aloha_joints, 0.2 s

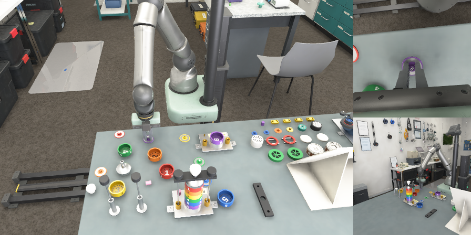R joints -35 26 32 120 -21 39 -8, 239 380 17, 0 0 -100, -100 0 0, 11. Torso joints 438. Camera 188 1133 789, -7 -74 -66, -100 10 0
[-0.614, 0.452, 0.562, 2.098, -0.373, 0.687, -0.144, 0.10, 0.438]

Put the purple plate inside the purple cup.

[-0.602, 0.428, 0.578, 2.092, -0.352, 0.715, -0.159, 0.07, 0.438]
